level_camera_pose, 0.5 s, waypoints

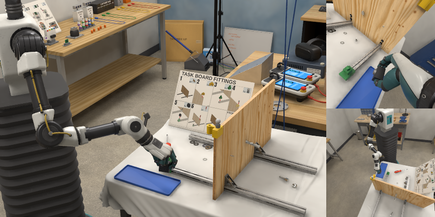R -27 1000 1545, 6 98 19, 95 0 -32, 35, tips 15 22 124, 24 72 125, 6 73 125, -10 43 56, -22 42 51. Base. Camera 1853, -1 44 90, 100 3 0
R493750636506598519595500468035t500500500i500500500m500500500r500500500l500500500 B500500500

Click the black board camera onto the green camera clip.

R493744645521597511558497419021t505541482i498478493m499480492l501500501
